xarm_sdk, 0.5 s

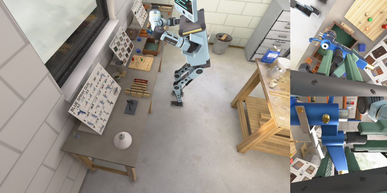R 492 -47 1098, 9 99 5, -25 -3 97, 28. L 450 -55 1140, -1 0 -100, 93 36 -1, 29. Base. Camera 255 1608 2079, 10 -60 -79, -98 -18 1
right.set_servo_cartesian([491.5, -47.3, 1098.5, 86.8, 14.2, 174.3])
right.set_gripper_position(220)
left.set_servo_cartesian([450.1, -54.5, 1139.5, -179.6, 0.0, 111.1])
left.set_gripper_position(223)
base.move(0.0, 0.0, 0.0)

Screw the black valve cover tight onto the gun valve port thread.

right.set_servo_cartesian([491.1, -47.2, 1098.4, 86.6, 13.6, 174.4])
right.set_gripper_position(2)
left.set_servo_cartesian([450.0, -55.0, 1138.7, -179.9, -0.3, 127.5])
left.set_gripper_position(230)
base.move(0.0, 0.1, 0.0)
